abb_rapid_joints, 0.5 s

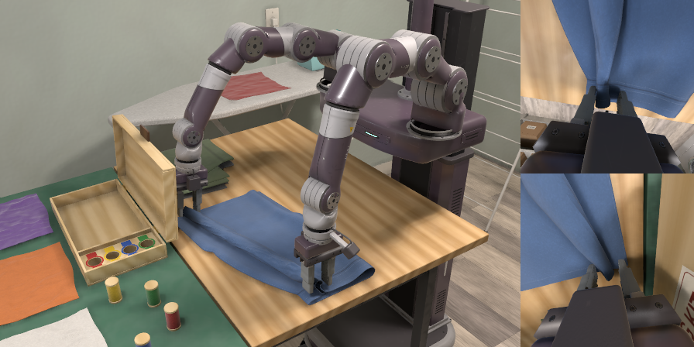R joints -2 71 -3 77 0 29 -87, 584 -168 836, 12 0 -99, 99 0 12, 41. L joints 11 50 20 91 1 17 -102, 463 270 834, 3 0 -100, -100 0 -3, 40. Torso joints 755. Base. Camera 1006 1015 1615, -42 -77 -48, -86 50 -4
T_ROB_R: MoveAbsJ [-2.4,70.8,-3.0,76.5,-0.4,28.9,-87.3], vmax, fine, tool0;
T_ROB_R: g_MoveTo 40.6;
T_ROB_L: MoveAbsJ [11.4,49.7,20.0,91.3,0.6,17.4,-102.1], vmax, fine, tool0;
T_ROB_L: g_MoveTo 40.2;
Set_torso [754.8];
Set_base [0.0,0.0,0.0];

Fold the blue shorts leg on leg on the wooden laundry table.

T_ROB_R: MoveAbsJ [-2.4,70.2,-2.6,77.4,-0.7,26.5,-86.9], vmax, fine, tool0;
T_ROB_R: g_MoveTo 55.6;
T_ROB_L: MoveAbsJ [11.5,50.4,19.5,90.3,0.9,18.4,-102.5], vmax, fine, tool0;
T_ROB_L: g_MoveTo 56.2;
